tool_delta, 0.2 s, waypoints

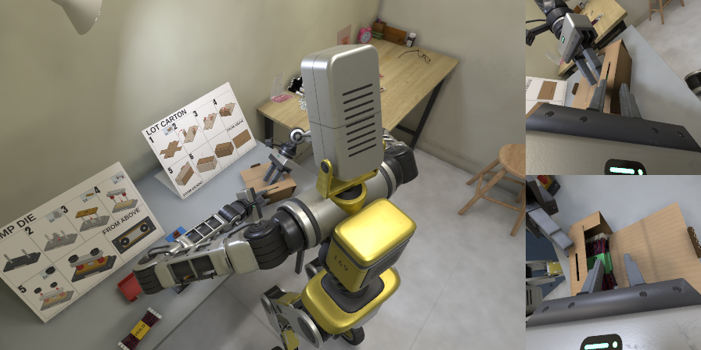R 9 949 838, -52 72 -46, -40 27 88, 37. L -5 928 745, 55 42 72, 29 72 -63, 24. Base. Camera 991, -1 74 68, 100 1 0

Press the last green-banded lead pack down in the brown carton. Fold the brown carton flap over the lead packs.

R518516491498504498499 L499508500510498514499 B500500500
